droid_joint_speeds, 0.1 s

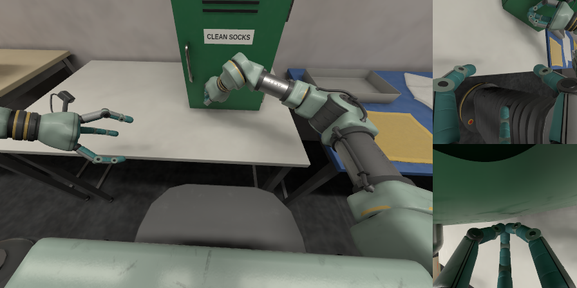R joints 82 16 -76 89 -142 76 12, 637 70 904, 51 45 -73, -55 -48 -68, 0, tips 0 -7 146, 6 4 147, -7 4 147. L joints 60 101 -54 135 -77 54 -41, 356 298 959, 43 -61 -67, 38 -55 74, 111, tips 0 63 147, 55 -32 147, -55 -32 146. Torso joints 248. Base. Head 3 52. Camera 99 6 1277, 61 3 -79, 5 -100 0

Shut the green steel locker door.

[0.00, -0.03, 0.00, -0.13, 0.06, -0.06, -0.08, 1.00, 0.000, 0.000, 0.000, 0.000, 0.000, 0.000, 0.000, 0.000, 0.000, -0.01, -0.02, 0.00, -0.01, -0.01, 0.01, 0.00, 0.22, 0.000, 0.000, 0.000, 0.000, 0.000, 0.000, 0.000, 0.000, 0.000, 0.000, 0.000, 0.000, 0.00, 0.00, 0.00]
